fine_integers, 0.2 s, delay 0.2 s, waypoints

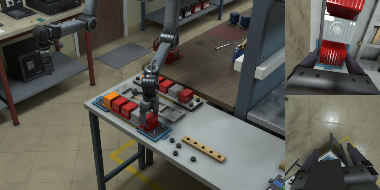R 540 -246 237, 0 0 -100, -63 -78 0, 94. L 438 335 66, -1 0 -100, -98 19 1, 85. Base. Camera 1625 1054 1154, -70 -45 -56, -53 85 -1
54042,-24606,23746,29613,-10413,11,9400,43846,33455,6559,20008,-24180,-69,8472,0,0,0

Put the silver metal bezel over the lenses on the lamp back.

50122,-21970,21700,29612,-10414,12,8000,43051,34112,10165,17906,-25795,-58,7972,-2,15,1
